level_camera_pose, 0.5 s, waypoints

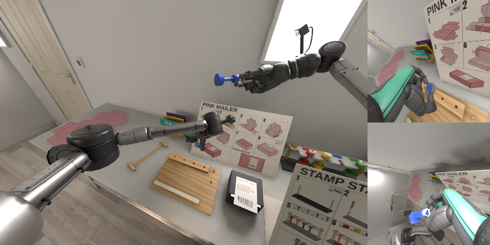R 185 127 425, -97 5 -23, -14 66 74, 15, tips 16 30 124, 24 59 125, 7 60 125, -10 43 56, -22 42 51. L 59 431 418, 2 100 -1, 46 -1 -89, 17, tips 17 -24 107, 17 -68 108, 7 -45 63, -10 -42 56, -22 -41 51. Base. Head 9 31. Camera 570, -1 58 81, 100 1 0
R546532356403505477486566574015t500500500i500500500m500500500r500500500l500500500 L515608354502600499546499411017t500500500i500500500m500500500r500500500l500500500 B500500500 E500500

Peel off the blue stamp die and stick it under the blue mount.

R544527351403476492476576560000t502519494i499495499m498485492l501499501 L502583358520597487548479415002t501497499i501506498m500500501
